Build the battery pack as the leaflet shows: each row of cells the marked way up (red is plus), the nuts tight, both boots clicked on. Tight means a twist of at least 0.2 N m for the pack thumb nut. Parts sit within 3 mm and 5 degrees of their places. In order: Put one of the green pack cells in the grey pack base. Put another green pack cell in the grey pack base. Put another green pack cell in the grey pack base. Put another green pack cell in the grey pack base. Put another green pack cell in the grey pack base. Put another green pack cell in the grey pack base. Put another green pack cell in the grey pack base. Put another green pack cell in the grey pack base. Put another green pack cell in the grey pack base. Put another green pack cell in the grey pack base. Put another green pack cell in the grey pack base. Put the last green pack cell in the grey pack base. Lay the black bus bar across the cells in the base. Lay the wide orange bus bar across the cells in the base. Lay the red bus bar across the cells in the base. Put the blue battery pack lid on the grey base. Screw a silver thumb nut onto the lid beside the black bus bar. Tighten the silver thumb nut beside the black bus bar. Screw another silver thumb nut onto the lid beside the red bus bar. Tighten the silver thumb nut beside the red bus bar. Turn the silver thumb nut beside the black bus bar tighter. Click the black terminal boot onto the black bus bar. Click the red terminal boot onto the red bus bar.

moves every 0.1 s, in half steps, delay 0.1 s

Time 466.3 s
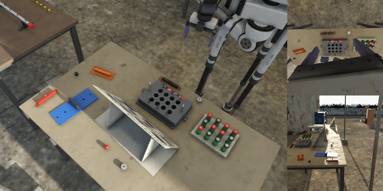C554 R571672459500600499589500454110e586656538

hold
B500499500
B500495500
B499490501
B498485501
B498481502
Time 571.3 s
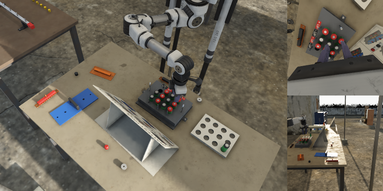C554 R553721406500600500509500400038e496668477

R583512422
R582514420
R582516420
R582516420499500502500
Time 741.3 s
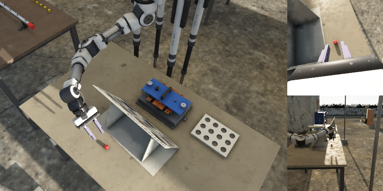C554 R458734361550573453431501428036e435707478

R526560479497492498500
R510534492498496499500
hold
R500500500
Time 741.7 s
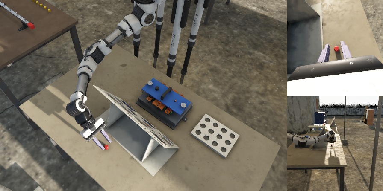C554 R465746356555570455436501423036e440712473

hold
hold
R497510501
R493520503
R496526502
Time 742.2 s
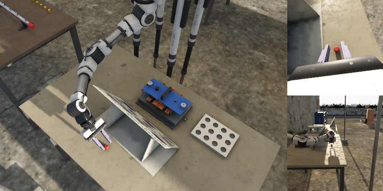C554 R465747356555570455436500423036e440712473

R499524502
R500518500
R500512500
R500506500
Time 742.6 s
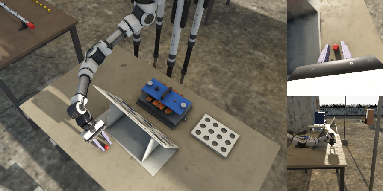C554 R464752357555570455436500423036e441715473

hold
hold
R500500500500500500464
hold
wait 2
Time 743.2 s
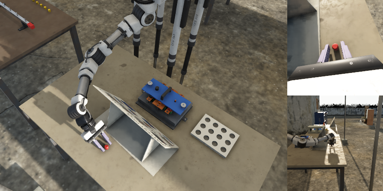C554 R465752357555570455436500423033e441715473

hold
hold
hold
hold
R500472500500498500500e499494497
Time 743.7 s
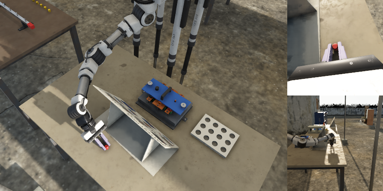C554 R465752357555570455436500423018e441715473

R502444501500494500500
R504412501500490500500
R506396502500486500500
R510384502500484500500
